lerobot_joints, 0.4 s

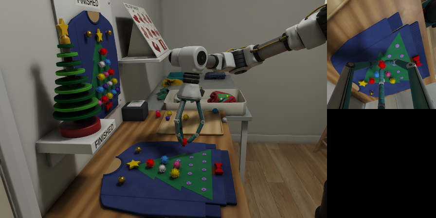R joints 60 37 -61 97 -112 87 112, 540 -51 897, 12 22 -97, -51 85 13, 20, tips 0 -16 199, 15 9 199, -14 8 199. Torso joints 386. Base. Camera 466 717 1281, 17 -93 -32, -98 -16 -6
{"j1.pos": 60.0, "j2.pos": 36.6, "j3.pos": -60.6, "j4.pos": 97.3, "j5.pos": -111.7, "j6.pos": 87.2, "j7.pos": 112.0, "grip.pos": 12, "thumb_x.pos": 0.0, "thumb_y.pos": -16.0, "thumb_z.pos": 198.8, "index_x.pos": 15.1, "index_y.pos": 8.8, "index_z.pos": 198.9, "middle_x.pos": -14.3, "middle_y.pos": 8.1, "middle_z.pos": 199.0, "t1.pos": 385.9, "forward.pos": 0.0, "left.pos": 0.0, "turn_left.pos": 0.0}

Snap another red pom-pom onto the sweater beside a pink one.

{"j1.pos": 60.9, "j2.pos": 30.7, "j3.pos": -61.9, "j4.pos": 92.1, "j5.pos": -114.3, "j6.pos": 86.4, "j7.pos": 113.0, "grip.pos": 3, "thumb_x.pos": 0.0, "thumb_y.pos": -12.0, "thumb_z.pos": 197.7, "index_x.pos": 8.9, "index_y.pos": 5.1, "index_z.pos": 196.9, "middle_x.pos": -7.3, "middle_y.pos": 6.0, "middle_z.pos": 197.0, "t1.pos": 385.9, "forward.pos": 0.0, "left.pos": -0.2, "turn_left.pos": 0.0}
